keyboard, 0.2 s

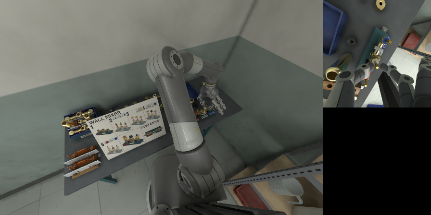R 329 687 530, 14 98 -12, 76 -19 -63, 14, tips 0 -19 175, 30 119 162, 0 18 178, -30 124 157. Camera 820, 0 80 59, 100 0 0

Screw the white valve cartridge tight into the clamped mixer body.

> s1 q21 index 0 -1 1
